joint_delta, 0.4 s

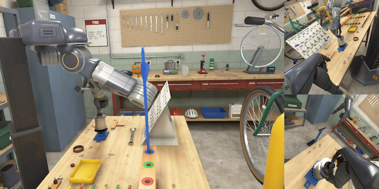R joints 47 60 -122 135 22 -63 45, 253 -14 1005, 0 0 -100, 54 84 0, 8, tips 18 31 106, 18 62 108, 7 45 63, -10 42 57, -22 40 52. L joints 81 99 -115 99 140 -64 -76, 326 289 1058, -25 -6 -97, -24 97 0, 71, tips 15 12 123, 15 -104 124, 6 -44 74, -10 -40 66, -21 -39 60. Torso joints 712. Base. Camera -221 -1005 1393, 60 76 -26, 78 -63 -3

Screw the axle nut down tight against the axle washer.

R435700513433796760228509t499494500i499506499m500498509r500499506l500499503 L500500500499500499499499t500500500i500498500m500500500r500500500l500500500 B500500500
